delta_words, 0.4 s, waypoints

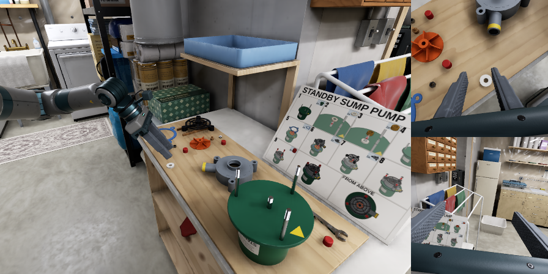R 235 -46 39, 74 7 66, 66 3 -75, 128. L -135 418 630, 56 83 3, 6 0 -100, 46. Base. Camera 491, -1 50 87, 100 1 0

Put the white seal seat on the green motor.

R right 0 L right 6 down 44 near 10 cw 3 B500500500
